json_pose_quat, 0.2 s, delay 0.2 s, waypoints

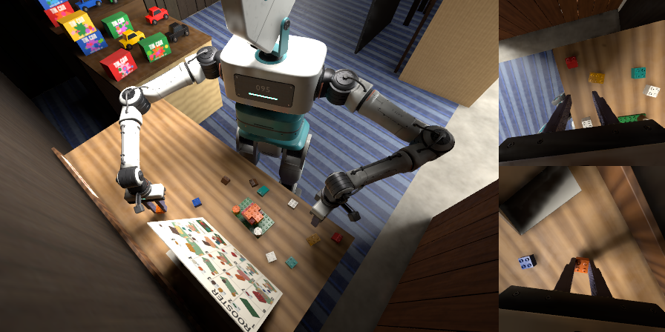R 535 -317 43, 0 0 -100, 44 -90 0, 30. L 378 300 83, 0 0 -100, 89 -46 0, 51. Base. Camera 749 195 938, -50 -22 -84, -34 94 -4
{"right": {"position": [0.535, -0.317, 0.043], "rotation": [0.000, 0.974, 0.225, 0.001], "gripper": 0.030}, "left": {"position": [0.378, 0.300, 0.083], "rotation": [0.002, 0.853, 0.522, 0.000], "gripper": 0.051}, "base": [0.000, 0.000, 0.000]}

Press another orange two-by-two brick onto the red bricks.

{"right": {"position": [0.501, -0.223, 0.073], "rotation": [0.000, 0.948, 0.317, -0.001], "gripper": 0.000}, "left": {"position": [0.378, 0.300, 0.084], "rotation": [0.001, 0.852, 0.523, -0.003]}}
